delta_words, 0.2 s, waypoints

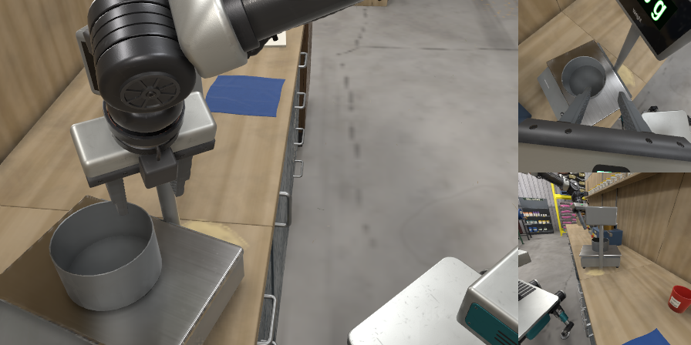R -147 399 441, -21 89 41, 89 0 45, 60. Camera 685, -2 64 77, 100 3 0

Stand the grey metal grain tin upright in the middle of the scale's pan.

R up 1 near 1 tipaway 0
